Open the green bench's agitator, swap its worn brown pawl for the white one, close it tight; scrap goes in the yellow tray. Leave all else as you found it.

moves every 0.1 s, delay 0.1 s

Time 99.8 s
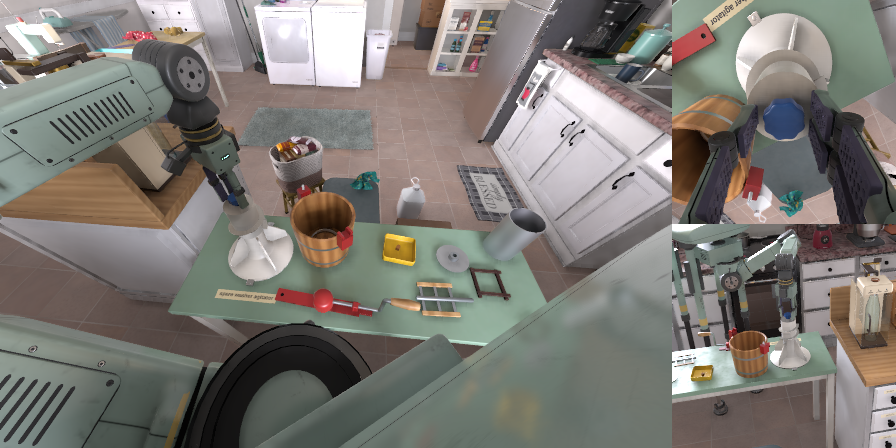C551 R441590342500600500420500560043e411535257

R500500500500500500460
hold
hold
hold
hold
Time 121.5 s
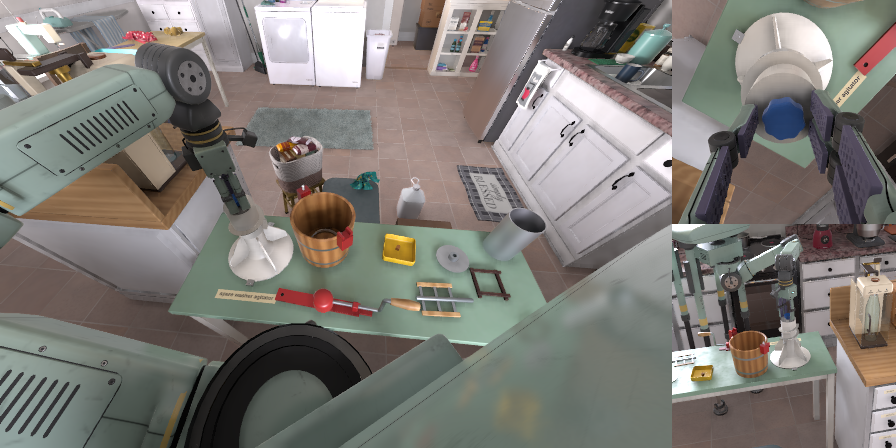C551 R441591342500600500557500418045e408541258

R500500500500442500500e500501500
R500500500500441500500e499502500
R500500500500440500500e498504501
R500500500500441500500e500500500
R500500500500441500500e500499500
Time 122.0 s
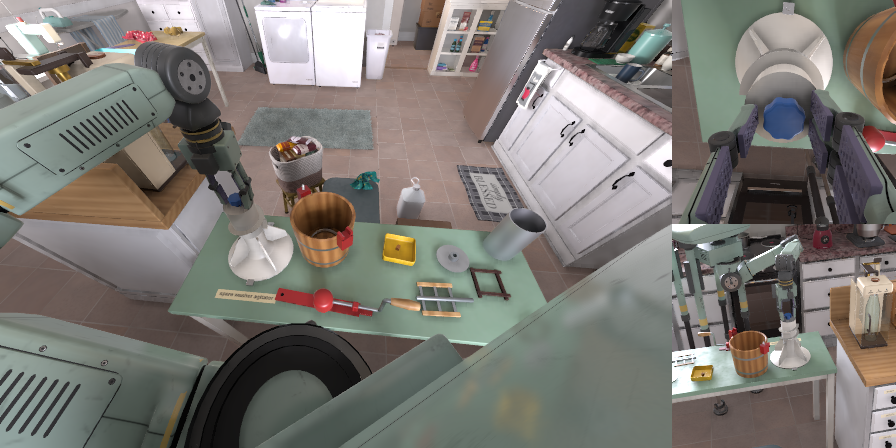C551 R441591342500600500600500508045e408542258

R500500500500441500500e501498500
R500500500500442500500e500500500
R500500500500442500500e499504501
R500500500500442500500e500500500
R500500500500441500500e499501500
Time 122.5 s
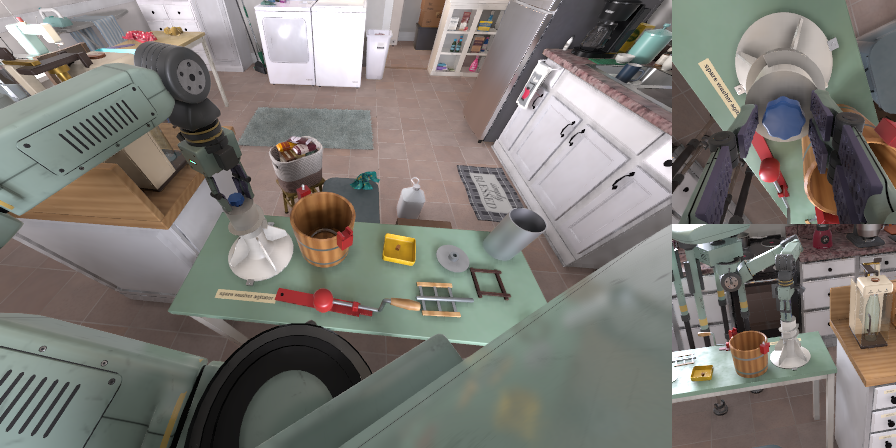C551 R441591342500600500543500590045e408541258

R500500500500441500500e501497499
R500500500500441500500e500501500
R500500500500442500500e501497499
R500500500500442500500
R500500500500454500500
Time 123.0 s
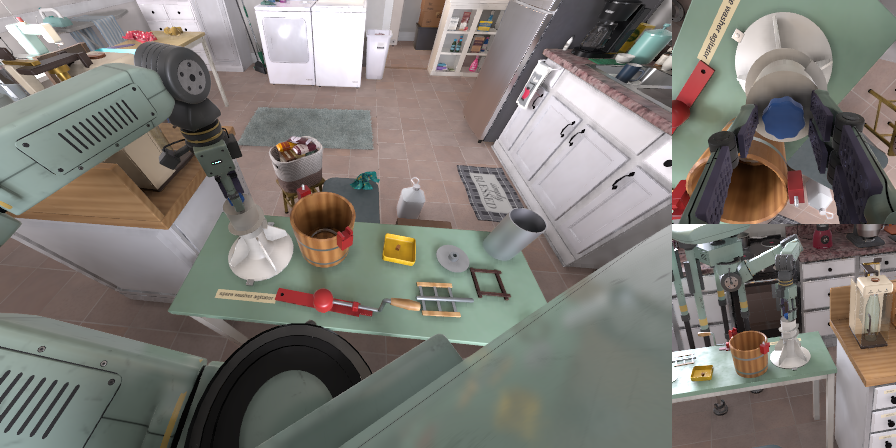C551 R441591342500600500443500582045e408541258

R500500500500475500500
R500500500
hold
hold
R500500500500500500460
R500500500500500500460
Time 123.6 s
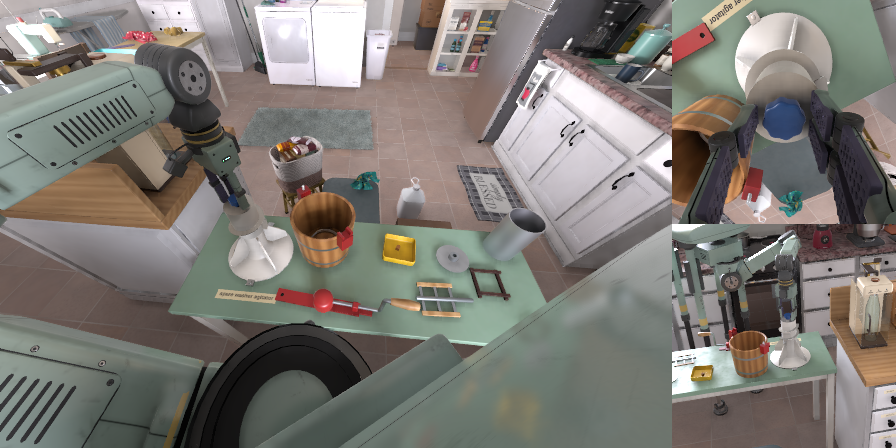C551 R441591342500600500420500560045e410536257

R500500500500500500460
R500500500500500500461
hold
hold
hold
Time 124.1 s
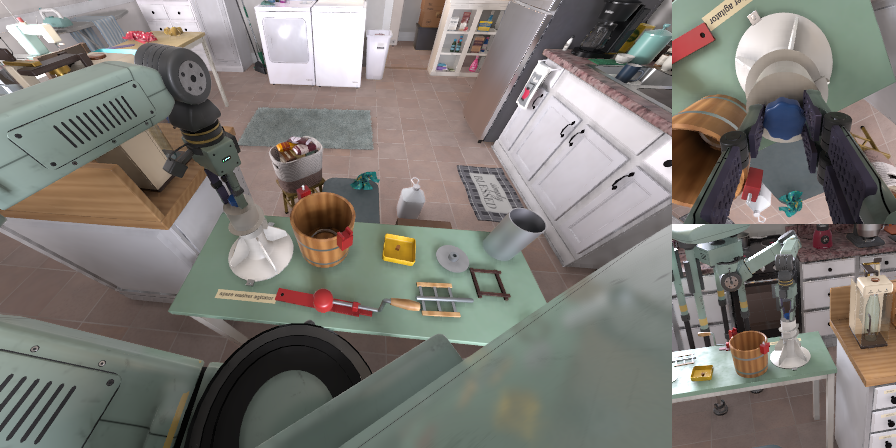C551 R441591342500600500420500560032e410536257

hold
R500500500500513500500e497509503
R500500500500535500500
R500500500500552500500
R500500500500558500500
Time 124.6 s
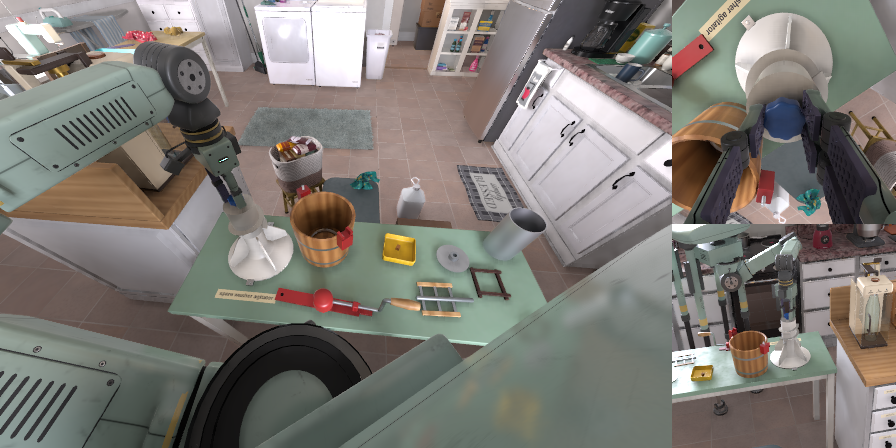C551 R441590342500600500435500576031e409539258

R500500500500558500500
R500500500500558500500e493523509
R500500500500558500500e497511505
R500500500500558500500e499504502
R500500500500558500500e500501501
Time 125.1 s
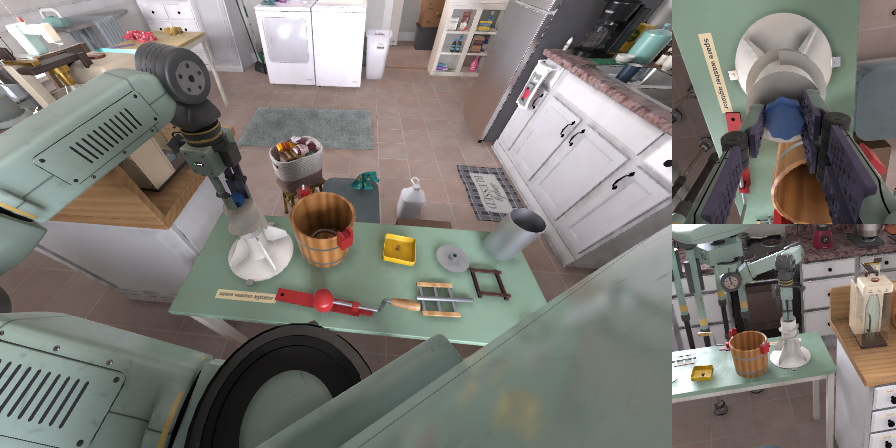C551 R441591342500600500533500594031e406549261

R500500500500558500500e500501501
R500500500500559500500e500500500
R500500500500559500500e501498500
R500500500500559500500
R500500500500559500500e500499500
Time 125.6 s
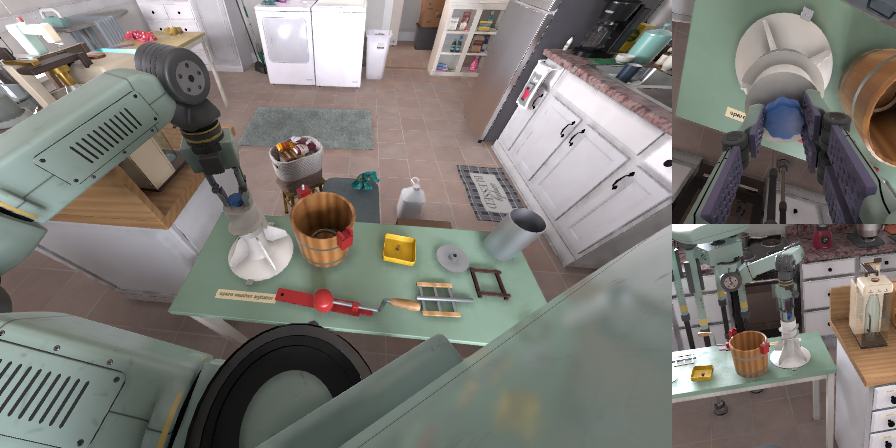C551 R441591342500600500598500520031e405549261

R500500500500559500500e500499500
R500500500500560500500e501496499
R500500499500561501500
R500500499500561500500e500500500
R500500500500561500500e500501501
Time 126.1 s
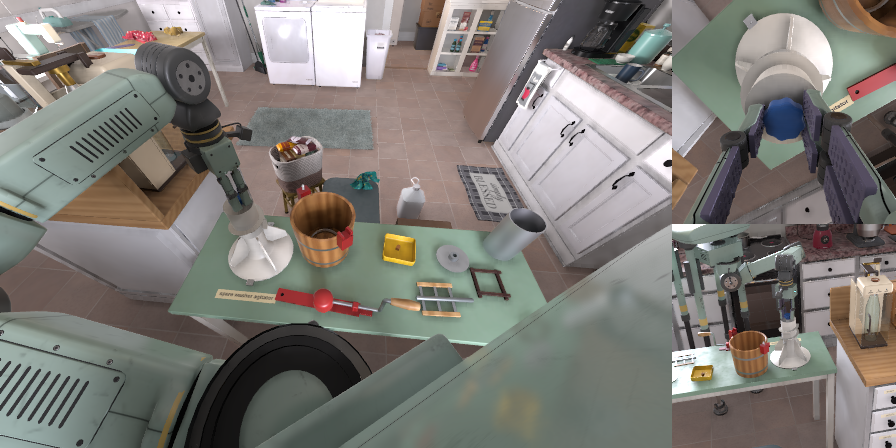C551 R441591342500600500567500426032e405550261

R500500499499561500500e501496499
R500500500500562500500e500501501
R500500499500561500500e500502501
R500500500500561500500e500501501
R500499499500562500500e500499500
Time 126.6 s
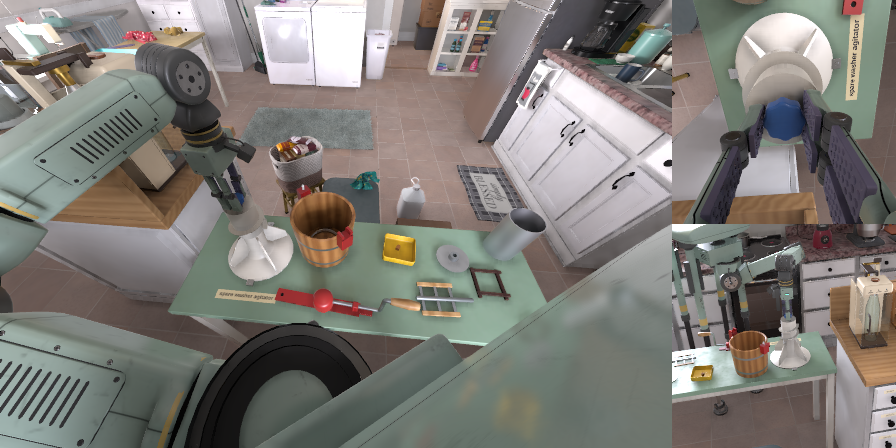C551 R441591342500600500470500405032e405550261

R500499500500562500500e500499500
R499499500500562501500e499504502
R500499500500561501500e500501501
R500500500500560500500e499504501
R500500500500548500500
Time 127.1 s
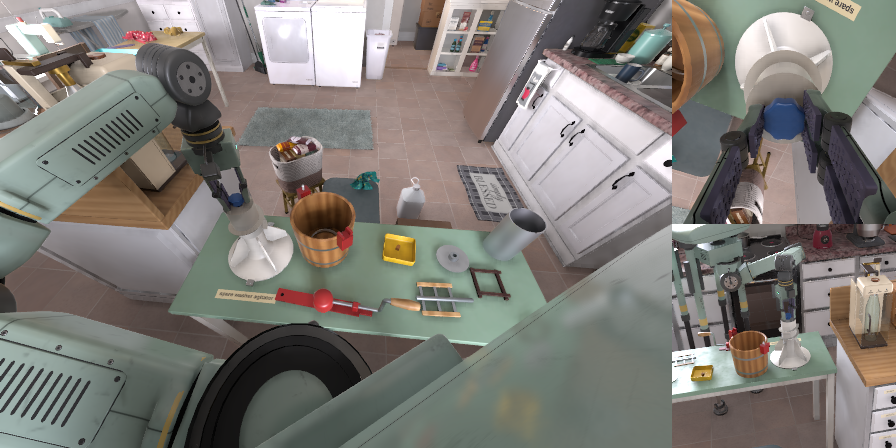C551 R441591342500600500402500479032e405550261

R500500500500528500500
hold
hold
hold
R500499500500502500514
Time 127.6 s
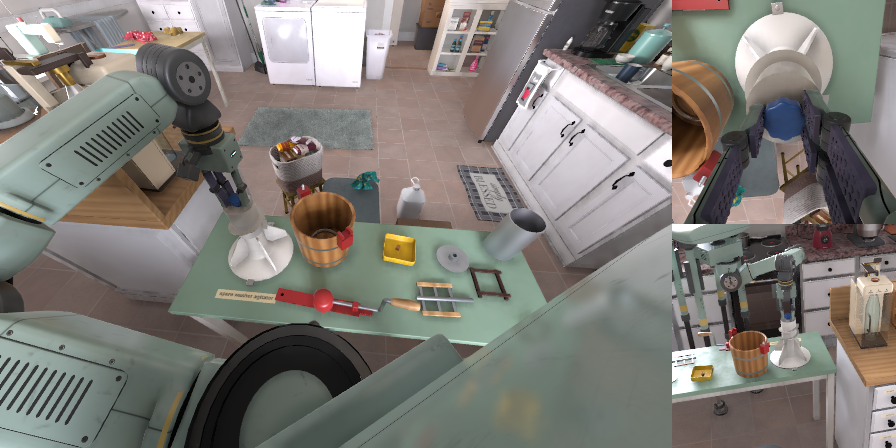C551 R441591342500600500402500521031e405552262

hold
hold
hold
hold
hold
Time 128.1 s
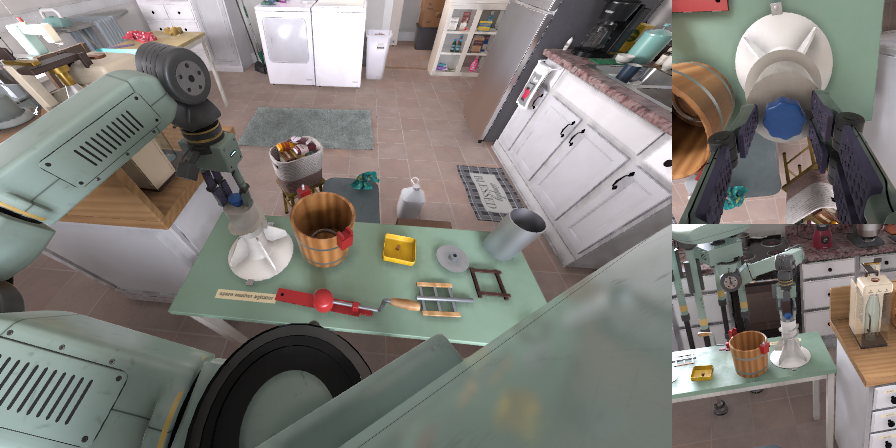C551 R441591342500600500403500523045e405552262

R500500500500488500500
R500500500500467500500
R500500500500451500500
R500500500500445500500e506478492
R500500499500445500500
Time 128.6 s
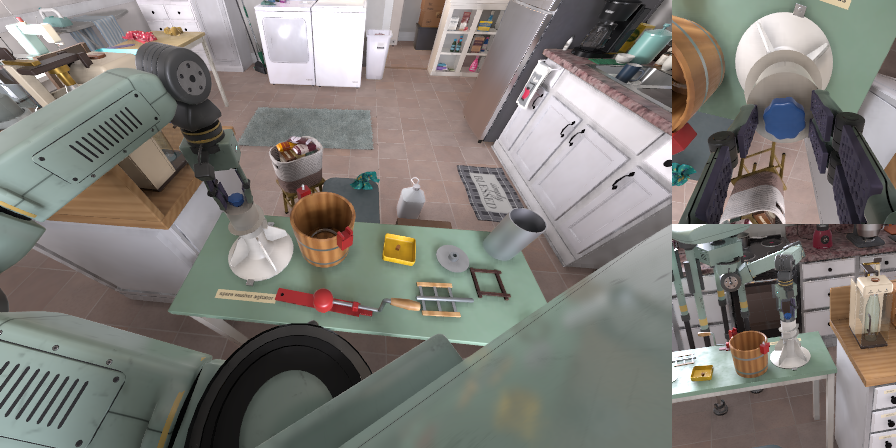C551 R441591342500600500403500474045e406549261

R500500499500446500500
R500500500500446500500e502494498
R500499501500445500500e501497499
R500500500500445500500e499503500
R500500500500445500500
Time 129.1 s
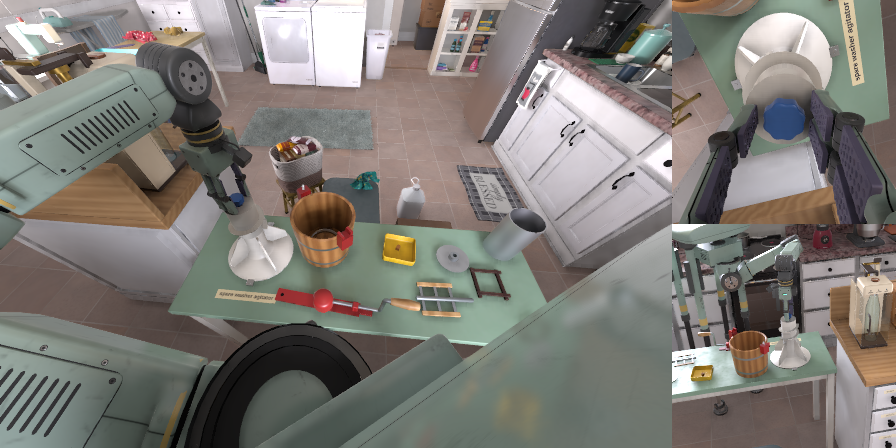C551 R441591342500600500468500405045e408541258

R500500500501457500500
R499499500500479500500
R500500500500494500500
hold
R500500500
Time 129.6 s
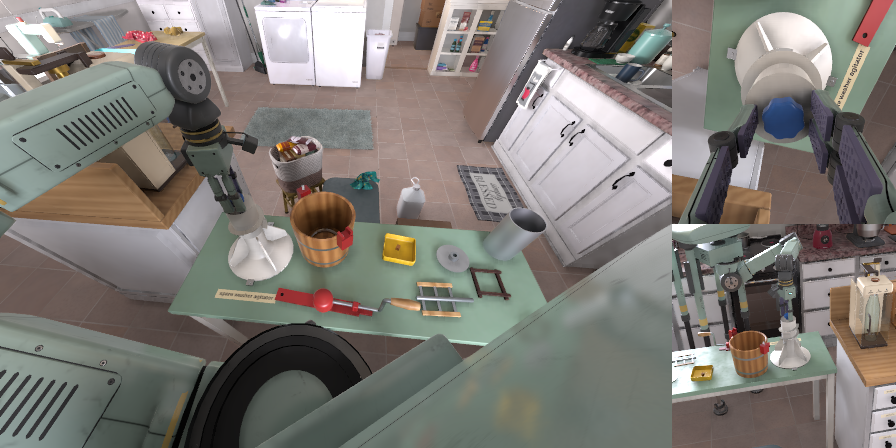C551 R441591342500600500516500401045e409539258

R500499500500500500460
R500500500500500500460
R500500500500500500460
R500500500500500500462
hold
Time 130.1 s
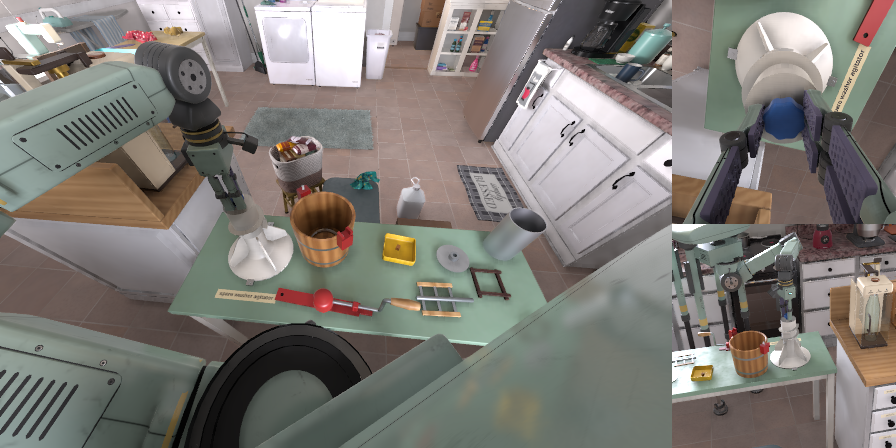C551 R441591342500600500516500401032e409539258

hold
hold
hold
R500500499500512500500
R500500499500533500500
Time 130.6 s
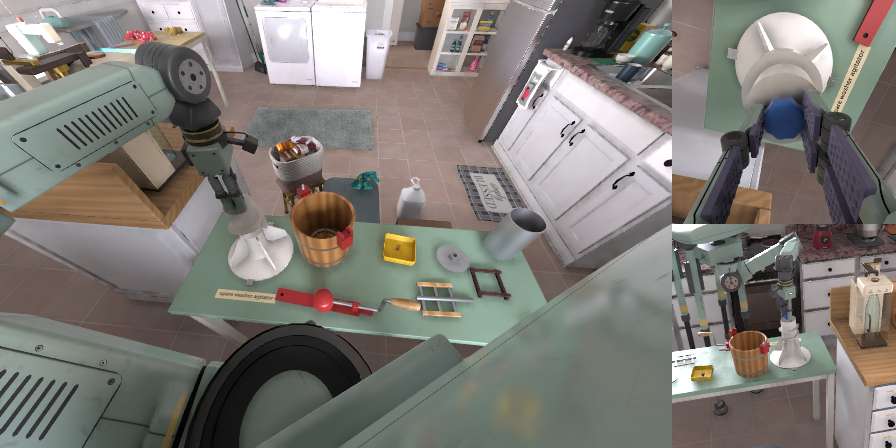C551 R441591342500600500516500401031e409539258

R500500500500550500500
R500500499500556500500
R500500500500558500500
R500500500500558500500
R500500500499558500500e499504503
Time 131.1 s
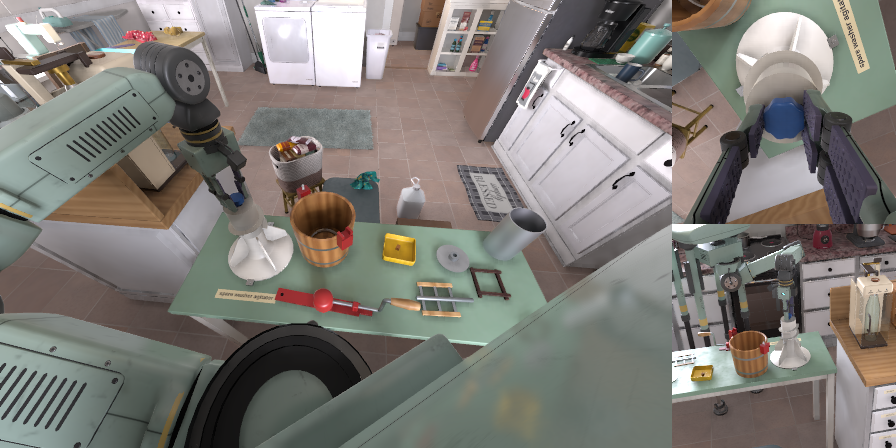C551 R441591342500600500436500423032e406548260

R500500500500557500500
R500500500500557501500
R500500500500558500500e498509503
R500500500500546500500e501495498
R500500500500525500500
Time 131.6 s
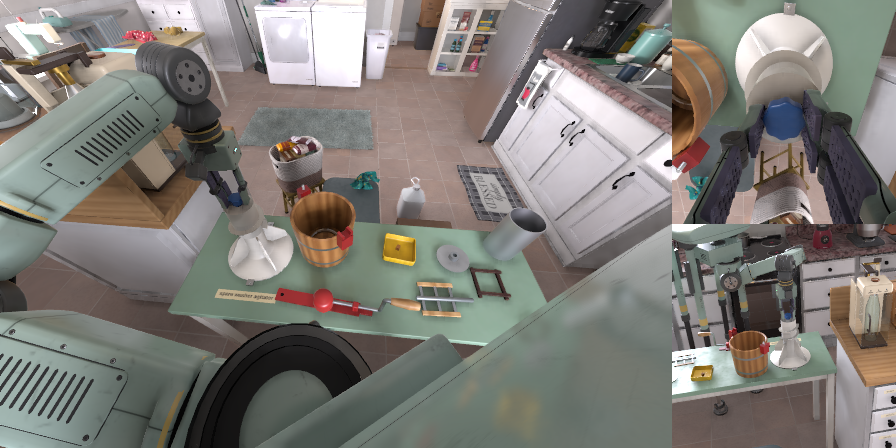C551 R441591342500600500400500510032e405553262

hold
hold
R500500500500501500521
hold
hold
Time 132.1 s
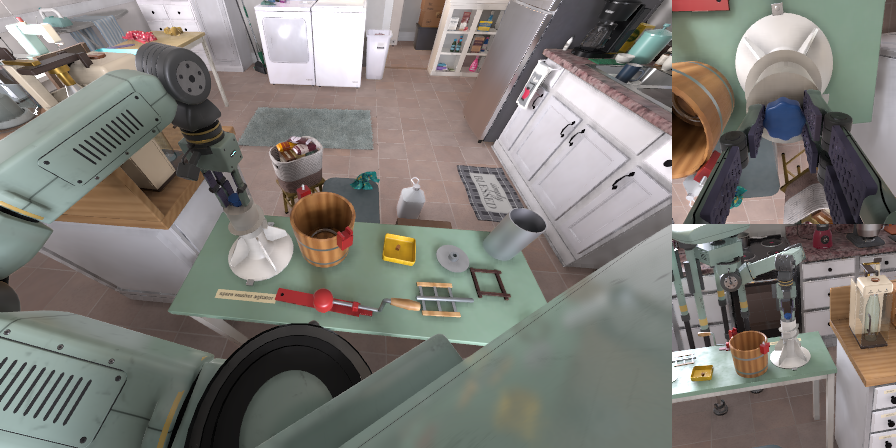C551 R441591342500600500402500522035e405551262

hold
hold
hold
R500498500
R500492500
R500485500
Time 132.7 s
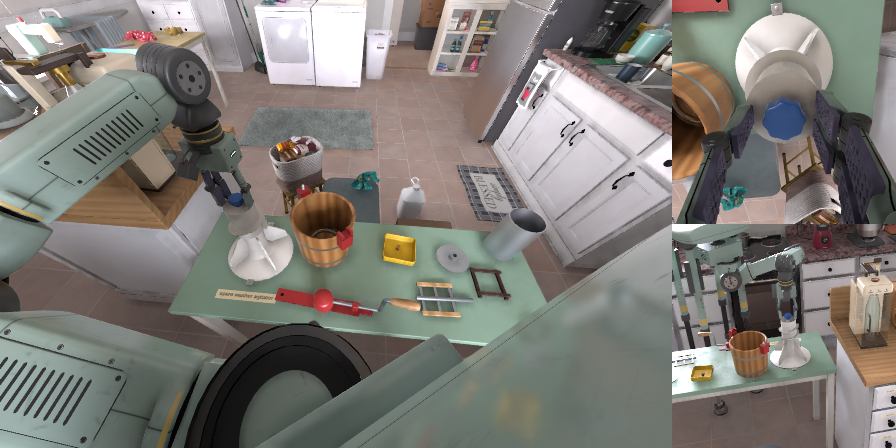C551 R441591342500600500403500522052e405551262

R500476499503497502500
R500470499506493503500
R502470497509489504500
R503475495511486504500
R505480491513485504500
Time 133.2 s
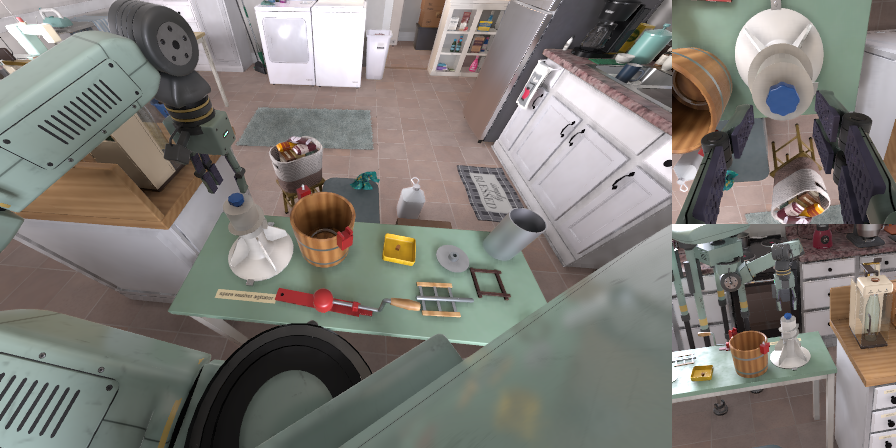C551 R441579341496600507401495513052e407545259

R506484488513485504500
R508487484514485503500e503490467
R510491482513487502500
R509494482511489501500
R507496485507493500500
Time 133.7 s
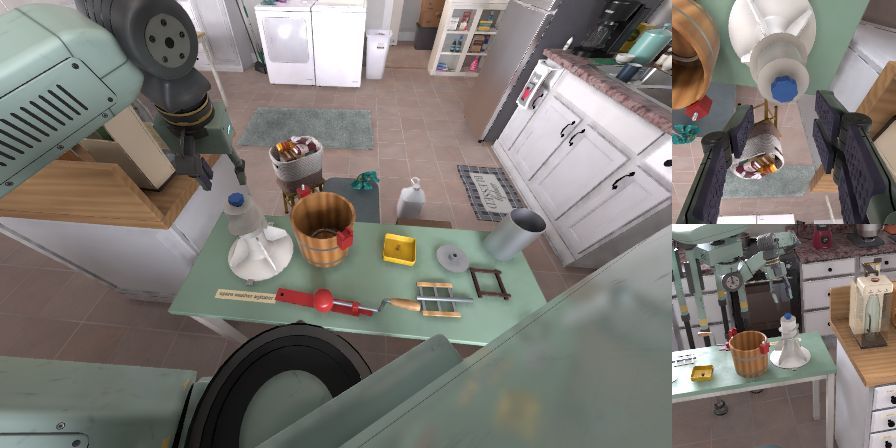C551 R445570334485595528402489485052e408539244

R504498492503496500500
hold
R500500500
hold
hold
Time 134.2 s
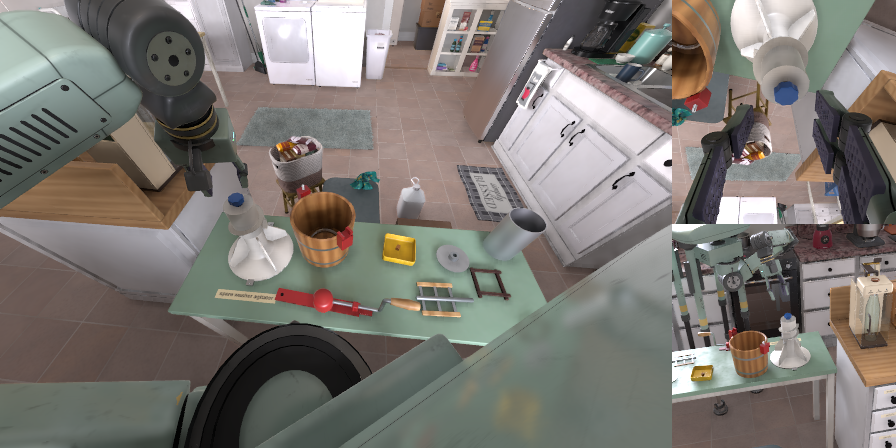C551 R447569330482593533403490477052e408539239

hold
hold
hold
hold
hold
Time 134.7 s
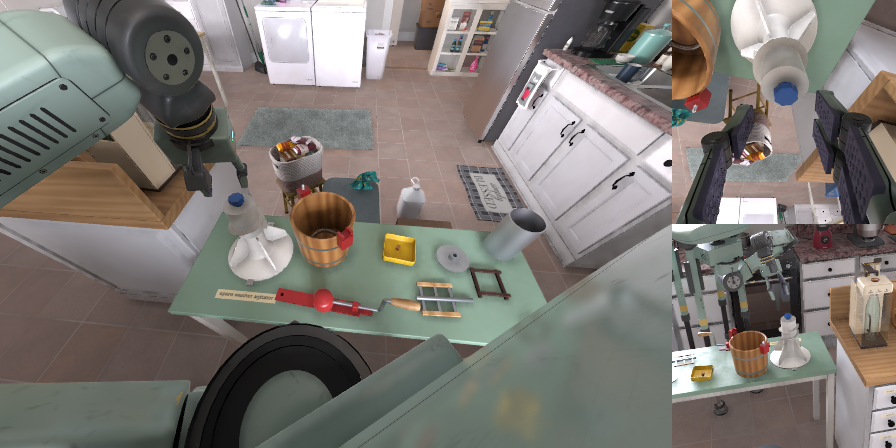C551 R446569330483593533403490477052e408539239

hold
hold
hold
hold
hold
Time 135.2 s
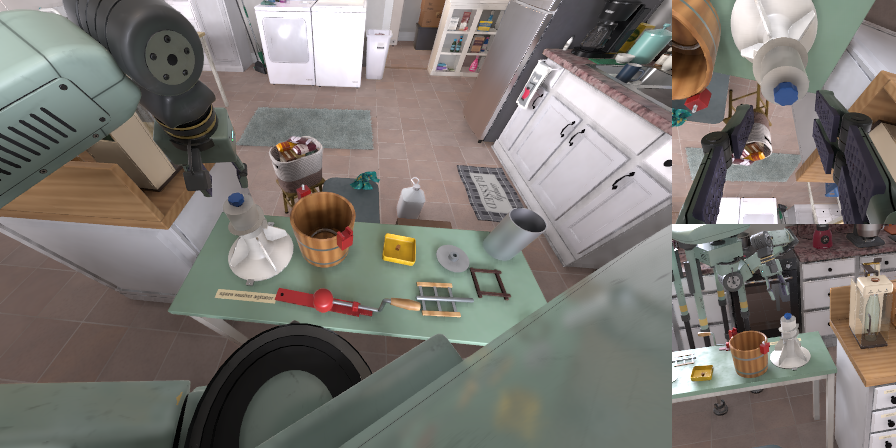C551 R446569330483593533403490477052e408539239

done
